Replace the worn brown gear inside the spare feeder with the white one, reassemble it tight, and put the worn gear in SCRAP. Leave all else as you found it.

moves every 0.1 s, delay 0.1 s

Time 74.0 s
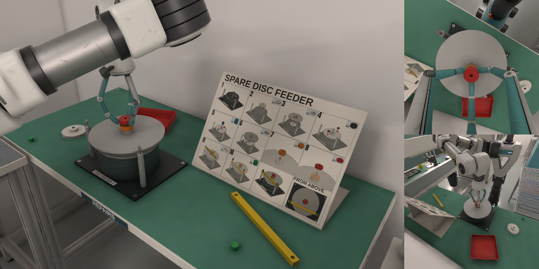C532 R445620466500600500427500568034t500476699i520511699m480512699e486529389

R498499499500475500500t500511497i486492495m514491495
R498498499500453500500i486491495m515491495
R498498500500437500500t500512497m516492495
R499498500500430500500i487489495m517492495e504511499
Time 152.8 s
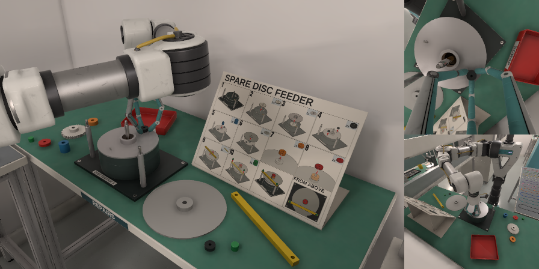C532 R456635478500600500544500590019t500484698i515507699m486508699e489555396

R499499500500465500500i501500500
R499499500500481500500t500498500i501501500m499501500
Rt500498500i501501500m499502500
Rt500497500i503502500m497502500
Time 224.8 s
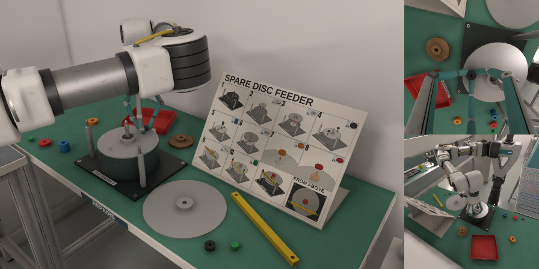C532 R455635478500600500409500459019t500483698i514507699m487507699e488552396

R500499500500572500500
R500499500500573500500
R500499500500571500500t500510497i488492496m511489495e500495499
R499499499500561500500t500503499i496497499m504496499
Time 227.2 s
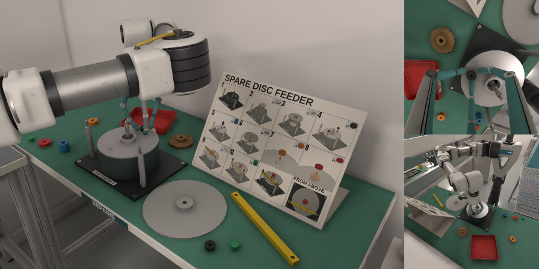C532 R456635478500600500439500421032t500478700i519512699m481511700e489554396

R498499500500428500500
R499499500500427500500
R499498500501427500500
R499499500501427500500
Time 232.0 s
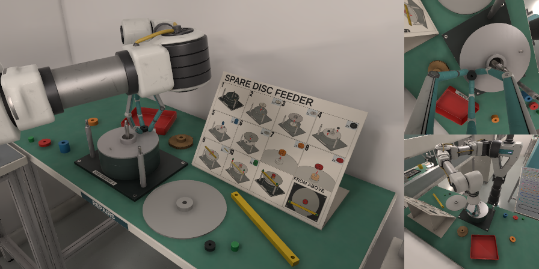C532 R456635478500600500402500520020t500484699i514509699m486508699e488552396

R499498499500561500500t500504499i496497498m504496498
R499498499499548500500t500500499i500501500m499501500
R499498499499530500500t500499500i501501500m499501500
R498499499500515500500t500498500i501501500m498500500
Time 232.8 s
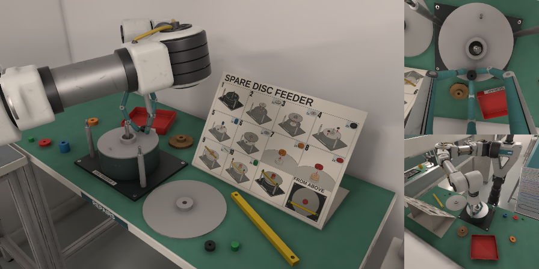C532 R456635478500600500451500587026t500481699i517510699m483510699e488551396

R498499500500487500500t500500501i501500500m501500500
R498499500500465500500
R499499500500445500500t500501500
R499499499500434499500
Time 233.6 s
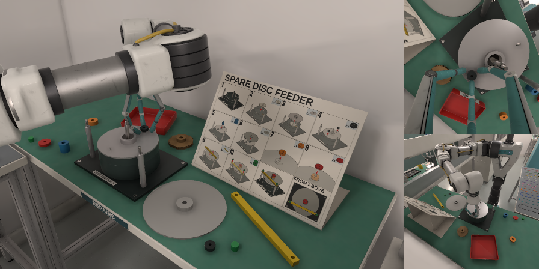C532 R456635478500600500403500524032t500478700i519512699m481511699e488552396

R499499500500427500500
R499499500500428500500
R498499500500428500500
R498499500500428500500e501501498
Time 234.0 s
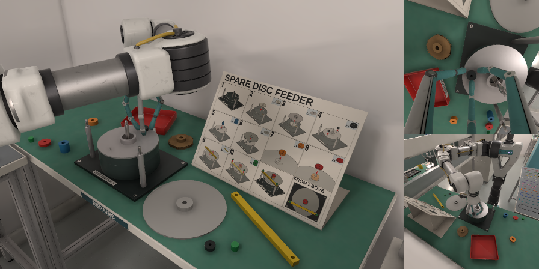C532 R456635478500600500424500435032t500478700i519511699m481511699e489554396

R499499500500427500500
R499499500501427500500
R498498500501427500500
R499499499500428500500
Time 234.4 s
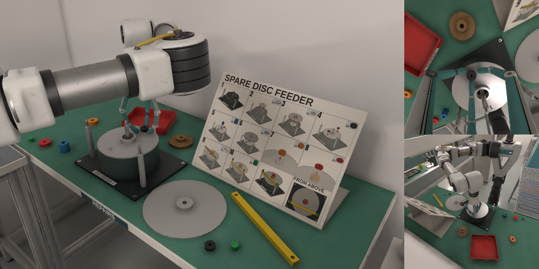C532 R456635478500600500497500400032t500478700i519511699m481511699e489554396

R499499499500428500500
R498499499500427500500m499501500
R498499500500427500500e501501498
R498499500500427500500
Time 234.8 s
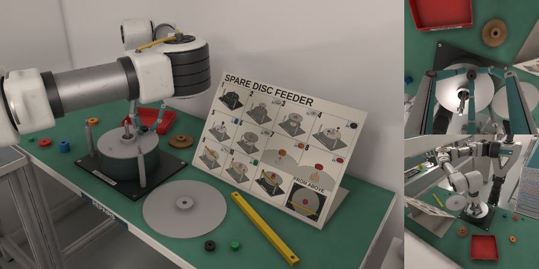C532 R456635478500600500572500431032t500478700i519511699m481511699e489556396

R499499500500428500500
R499499500500428500500
R499499500500427500500
R498499500500427500500
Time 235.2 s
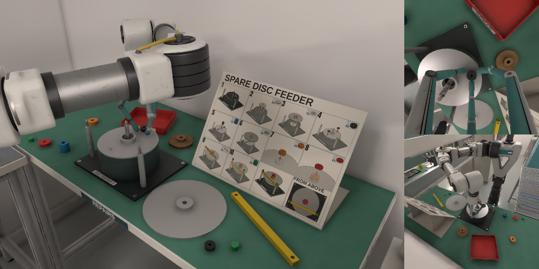C532 R456635478500600500600500507032t500478700i519511699m480511699e489556396

R498499500500427500500
R498499500500428500500e500500500
R499498500500434500500t500505500i497498500m504498500
R499498500500445500500
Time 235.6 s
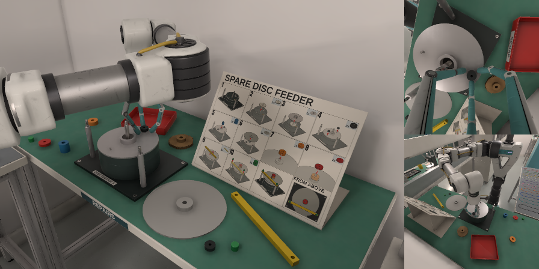C532 R456635478500600500561500579032t500478700i519511699m480511699e489557396

R499499500500461500500t500505500i497498500m504498500
R499499500500478500500t500503500i497498500m504498500
Rt500501500i497498501
Rt500502499i499500500m501499499
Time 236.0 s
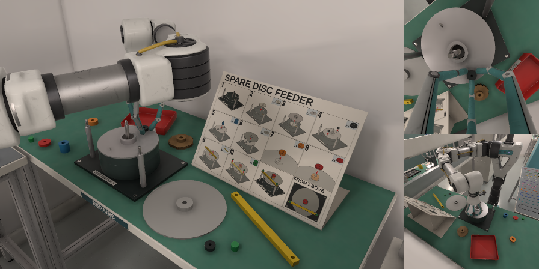C532 R456635478500600500514500599023t500483700i516509699m484509699e489557396

Rt500508497i493496497m508495497
Rt500514495i486491494m515492494
R498499500500504500500t500516495i482489493m519490493
R498499500500523500500i483489493
R498498500500545500500t500510497i489492496m511492496
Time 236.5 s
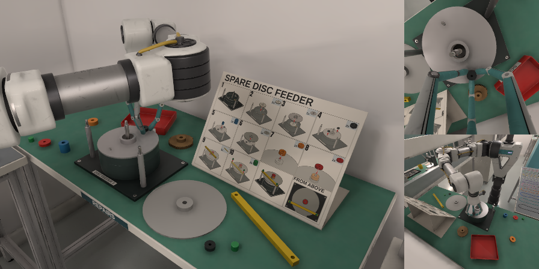C532 R456635478500600500513500599020t500484699i514509699m486509699e489557396

R498498500500562500500i489493496
R498498500500570500500
R498499500500572500500e501496497
R498499500500573499500t500512497i487492495m513490495
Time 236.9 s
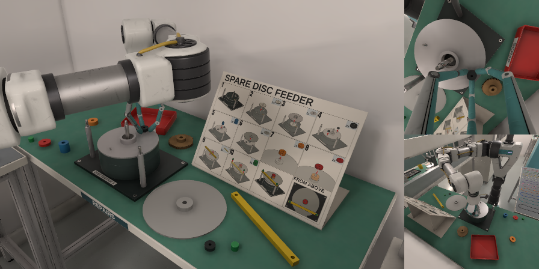C532 R456635478499600500566501575020t500484699i514508699m486509699e489557396

R498498500500573499500t500513496i485491494m515489494
R498499500500573500500t500515495i483490493m517488493
R499499500500572500500
R499499500500572500500i484489493
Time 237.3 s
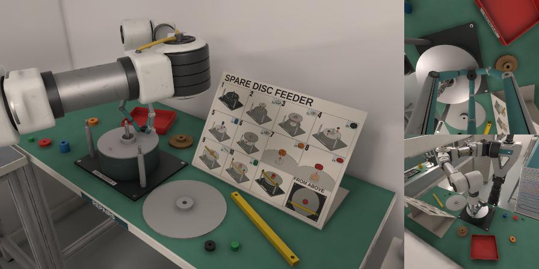C532 R456635478500600500600500500020t500485699i514509699m486509699e489556396

R499499500500573500500
R499499500500573499500e500497500
R499498500500573499500
R499498500500573499500
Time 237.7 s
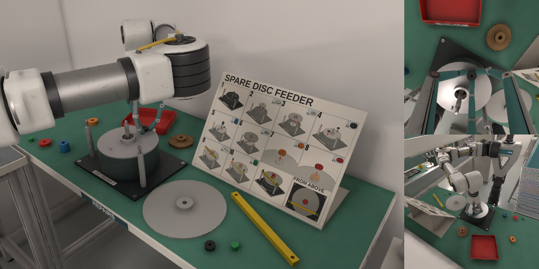C532 R456635478500600500567500426019t500484699i514508699m486509699e489556396

R499498500500573500500
R499499500500573500500
R499499500500572500500e500495499
R499499499500572500500m516487493
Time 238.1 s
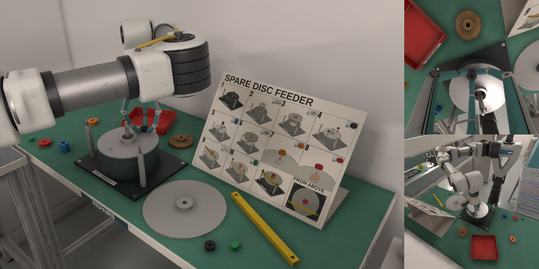C532 R456635478500600500490500401019t500485699i514508699m486509699e489555396

R499498499500573499500
R499499499500573500500
R499499500500573500500
R499498500500573500500
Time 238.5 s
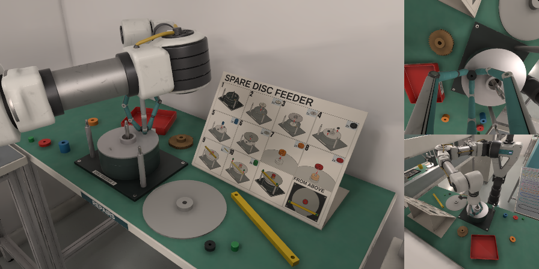C532 R456635478500600500419500441019t500485699i514509699m486509699e489553396

R498498500499573500500
R498499500499573500500e499495501
R498499499500572500500
R498498499500570500500t500511497i488491495m512490495
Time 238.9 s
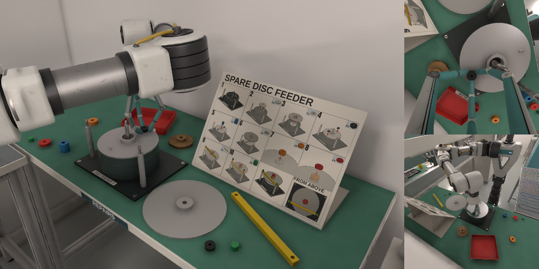C532 R456635478500600500402500520019t500485699i514509699m486508699e488552396

R499498499500561500500t500504499i496497499m504497499
R499499500500548500500t500499500i501500500m499500500
R498499500500530500500t500499500i501501500m499501500
R498499500500515500500t500498500i501501500m498500500
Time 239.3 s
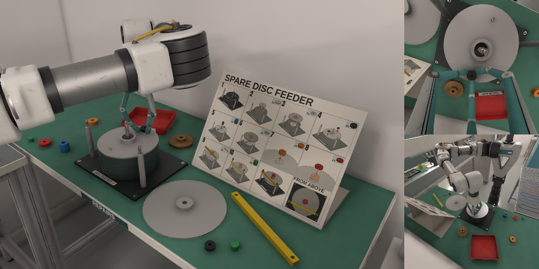C532 R456635478500600500440500580022t500484699i515509699m485509699e488551396

Rt500498500i501502500m498501500
Rt500494500i504503500m496502500
Ri504502500m496502500
hold
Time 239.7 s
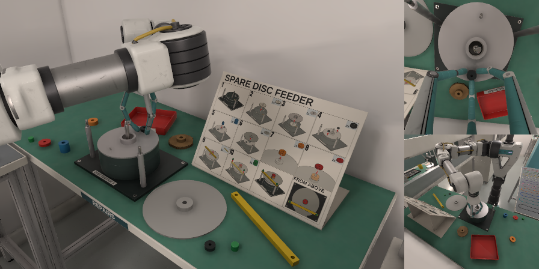C532 R456635479500600500451500587028t500480699i517511699m482511699e488551396

R499499499500495500500t500501500i500499500m500499500
R499499499500475500500m501499500
R499499499500453500500t500501500
R498499500500436500500
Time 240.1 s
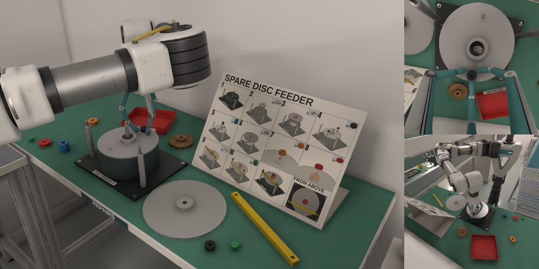C532 R456635478500600500444500583032t500478699i519511699m480511699e488551396

R498499500500430499500
R498499500500428499500e500501500
R498498500500428500500
R498498500500427500500
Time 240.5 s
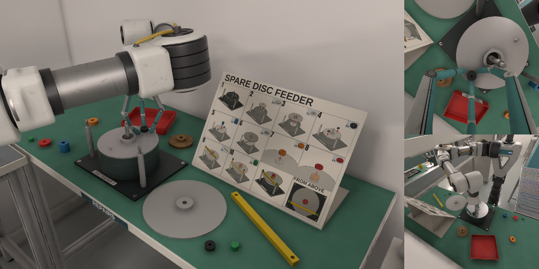C532 R456635478500600500405500532032t500478699i519511699m481511699e488553396

R499499500500427500500
R499499500500427500500
R499499499500428500500
R498499499500428500500
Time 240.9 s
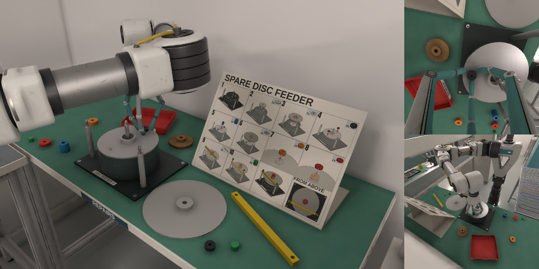C532 R456635478500600500419500442031t500478699i519511699m481511699e488553397

R499499500501427500500
R499499500501427500500e501503499
R499499500500427500500
R498499500500428500500
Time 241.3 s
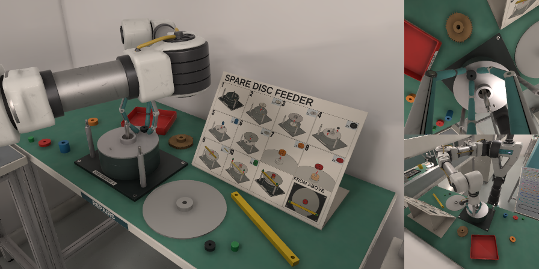C532 R456635478500600500489500401031t500478699i519511699m481511699e489555396

R498498500500428500500
R498499500500427500500
R499499499500427500500e501502498
R499499499500427500500
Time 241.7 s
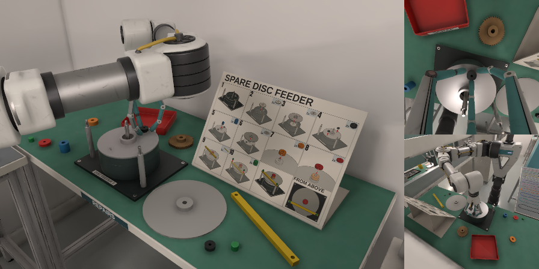C532 R456635478500600500566500425031t500478699i519511699m481511699e489556396

R499499500500428500500
R498499500500428500500
R498499500500427500500
R498499500500427500500e500501500
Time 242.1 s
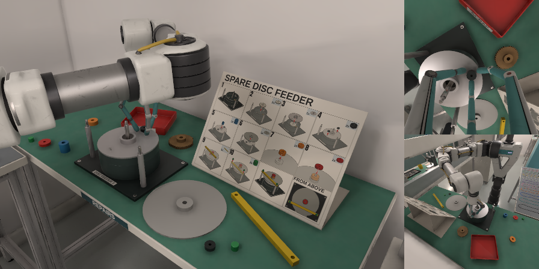C532 R456635478500600500600500499031t500478699i519511699m481511699e489556396

R499499500500427500500
R499498500500428500500
R499499500500430500500t500503500i498499500m503499500
R499499500500440500500t500505500i497498500m504498500
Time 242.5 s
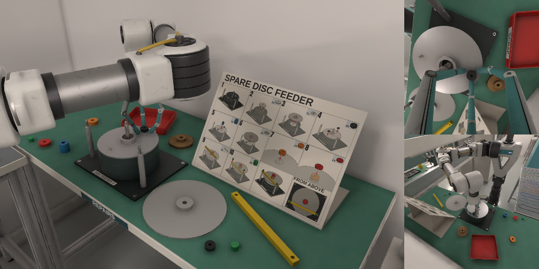C532 R456635478500600500568500574031t500478699i519511699m481511699e489557396

R499499500500454500500m504498500
R498498500500472500500t500505500i497498500m504498500
Ri497498501m501500500
R498499500t500504499i495497499m506497498
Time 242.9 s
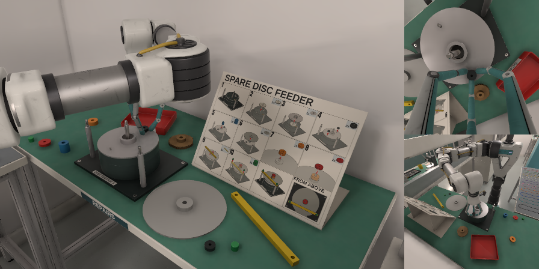C532 R456635478500600500516500599023t500482700i516509699m484509700e489558396

Rt500508497i491494496m512494496
Rt500510496i488492494m515492494
Ri489493495
R498499500500514500500m513492495
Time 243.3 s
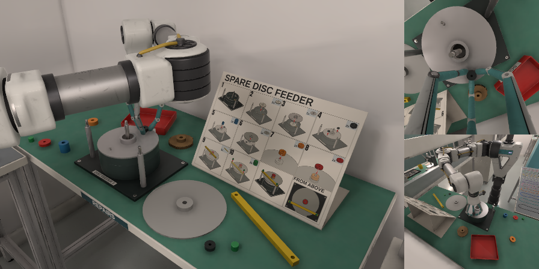C532 R456635478500600500512500599020t500484699i514509699m486508699e489558396

R498498499500537500500i490493496
R498498499500557500500e500497500
R498498499500567500500
R498498500500571500500
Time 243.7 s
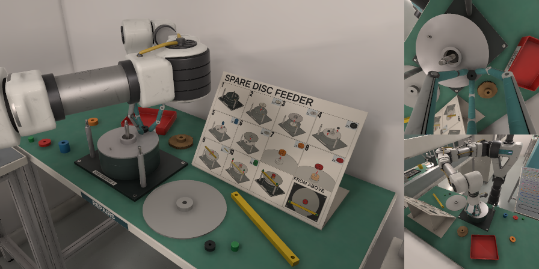C532 R456635478500600500552500585020t500484699i515508699m486509699e489558396

R498498500500572500500t500510497i486492495m513490495
R498499500500573500500t500512496i484491494m515489494
R498499500500573500500t500513495i483490493m517487492e500498500
R498498500500573499500
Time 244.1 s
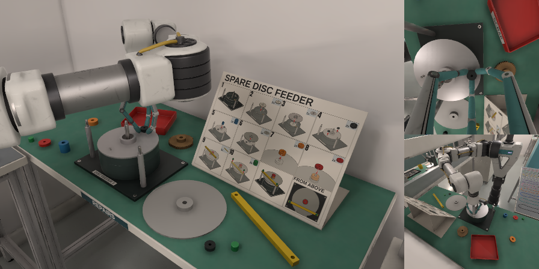C532 R456635478499600500598501519020t500484699i514508699m486509699e489557396

R499498500500573499500m517487493
R498498500500573500500
R499498500500572500500
R499498500500572500500e500498500
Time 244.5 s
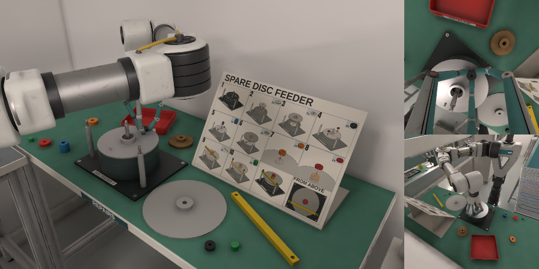C532 R456635478500600500580500440020t500484698i514508698m486508699e489556396

R499498500500573500500
R499498500500573499500t500512497i485492495m514489494
R499498500500573499500t500514496i483491494m516488493
R499498500500573499500e500496499
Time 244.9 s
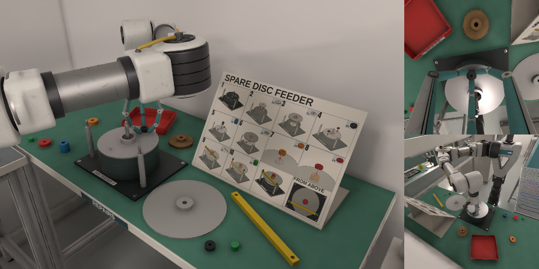C532 R456635478500600500509500400020t500484699i514508698m486508699e489555396

R499499500500573500500m517488493
R499498500500572500500i485490494
R499498500500572500500
R499498500500573500500t500512496i486491494m515488493
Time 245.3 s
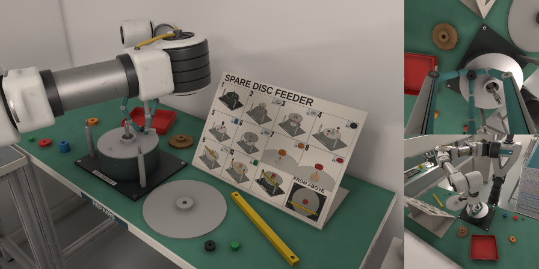C532 R456635478500600500432500426019t500484699i514508699m486508699e489554396

R499498500500573499500t500513496i484490494m517487493e500495499
R499499500500573499500
R499499500500573500500i484490493
R499499499500573500500
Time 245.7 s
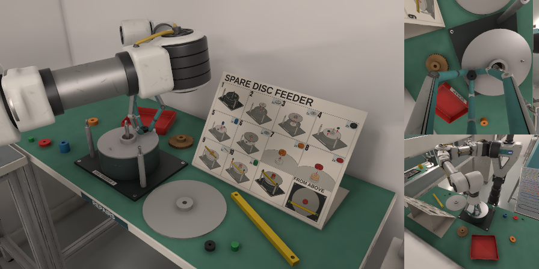C532 R456635479500600500400500501020t500484699i514508699m486508699e488553396

R499498499500572500500m516488493
R499499499500565500500t500506498i492495497m507494497
R499499499500554500500t500499500i500500501m500499500e500495499
R499499499500537500500t500499500i501501500m499500500
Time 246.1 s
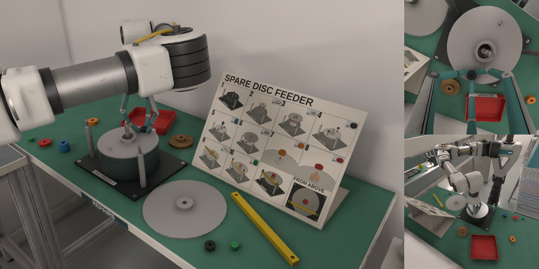C532 R456635479500600500431500572020t500484699i515508699m486509699e488552396

R498499499499520500500t500498500i501501500m498500500
R498499500t500498500i501502500m498500500
Rt500497500i502502500m497501500
R499499500500501500500t500496500i504502500m495503500
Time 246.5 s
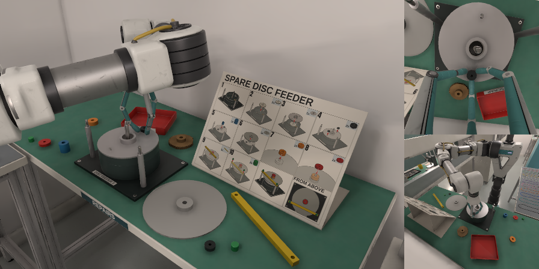C532 R456635478500600500451500587025t500481699i516510699m484510699e488551397

Rt500496500i504502500m494503500
Rm496502500
R498499500500495500500t500500501i499499500m501499500
R498499500500474500500t500505499i492496498m508495498
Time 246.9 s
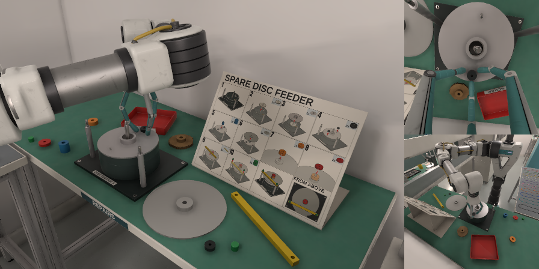C532 R456635478500600500451500587035t500477699i520512699m478512699e488551397

R498499499500452500500t500511497i486492496m515491496
R498499499500437500500t500499501i502501501m500500501
R499499499500430500500t500495502m496503502
R499499499500428500500t500494502i507502502m495504502
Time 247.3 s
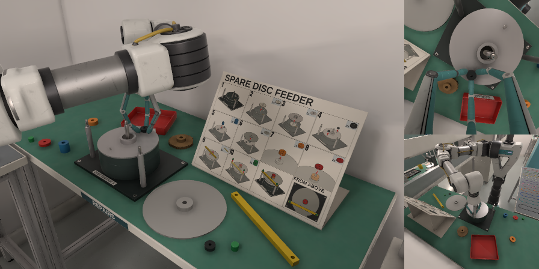C532 R456635478500600500414500551025t500480699i516510699m483509699e488552397

R499499500500427500500t500498500i503501500
R498499500500428500500i501500500m498502500e501502498
R498499500501428500500
R498499500501427500500m500502500
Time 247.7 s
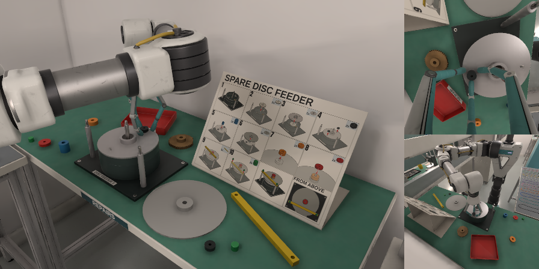C532 R456635478500600500405500470033t500477700i520511700m480511700e489553396

R498499500500427500500m501500500
R499499500500427499500
R499499500500428499500m501499500
R499499500500428500500
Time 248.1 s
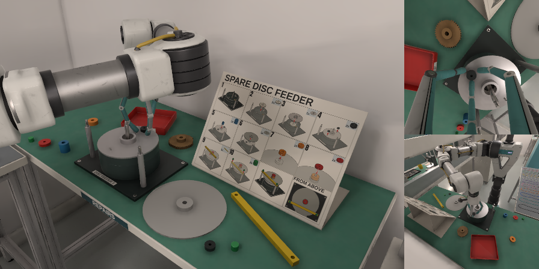C532 R456635478500600500459500409033t500477699i520511700m480512700e489554396

R499499500500427500500e501502498
R498499500500427500500
R498499500500427500500
R498499500500427500500
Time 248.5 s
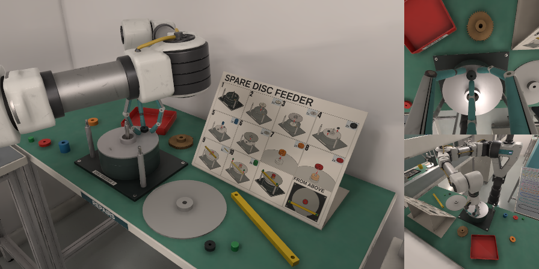C532 R456635478500600500530500405033t500477699i520511700m481511700e489555396

R499499499500428500500
R499499499500428500500
R499499499500428500500e501501498
R498499500500427500500
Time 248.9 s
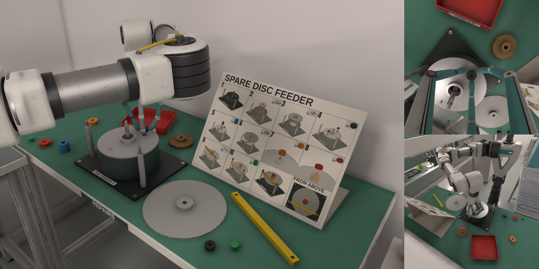C532 R456635478500600500595500468032t500477699i519511700m481511700e489556396

R498499500500427500500
R498499500500427500500
R499499500500427500500
R499499500500427500500
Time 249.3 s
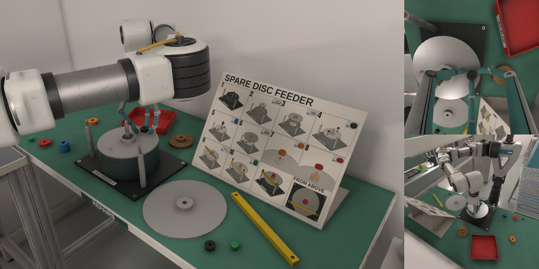C532 R456635478500600500587500549032t500477699i519511700m481511700e489557396

R499499500500430500500t500503500i497498500m503498500
R499499500500441500500t500505500i496497500m504497500e500499500
R498499500500454500500t500505500i496497500m504497500
R498499500500472500500t500505500i496498500m504498500
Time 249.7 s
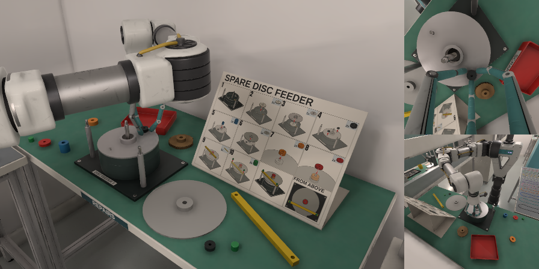C532 R456635478500600500529500596025t500481699i516509700m484509699e489558396

Rt500504498i495497498m505498498
Rt500508497i489494496m512495496
Rt500512495i484490493m518492493
Rt500512496m518492493
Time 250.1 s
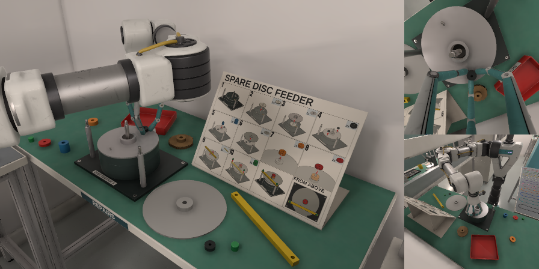C532 R456635478500600500512500599020t500484698i514508699m485507699e489557396

hold
R498498500500514500500t500514496i481488492m521491492
R498498500500537500500t500515495i480487491m522490491
R498498500500557500500
R498499500500567500500t500516495i478487491m523489491
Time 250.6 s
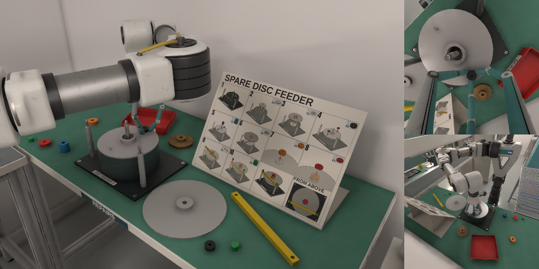C532 R456635478500600500526500596019t500484698i514508699m486507699e489557396

R498499500500571500500t500511497i484491494m516493494
R498498500500572500500
R499499500500573500500e500497500
R499499500500573500500t500512496i482491493m517492493
